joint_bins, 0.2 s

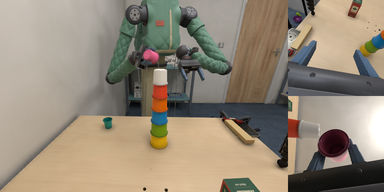R joints -6 24 -5 129 -10 -24 100, 701 -284 387, 99 12 12, -16 36 92, 47. L joints 34 26 -65 123 -6 -88 -116, 669 -30 262, 79 -7 -61, -9 -100 0, 86. Torso joints 831. Camera 1275 -456 426, -91 22 -35, 24 97 -2

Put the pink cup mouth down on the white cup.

136 125 125 119 99 143 102 104 128 128 128 128 128 128 128 200 128
